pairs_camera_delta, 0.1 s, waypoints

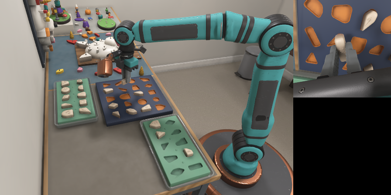R -96 -87 1013, -6 77 63, 70 48 -53, 14. Base. Camera 673, 6 -77 -64

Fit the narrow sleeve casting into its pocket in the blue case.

position x=-39 y=-28 z=+52 rotation rx=+0.6 ry=-2.5 rz=-2.4 grip=-14 | base forward=+1 left=-1 turn_left=+0.0
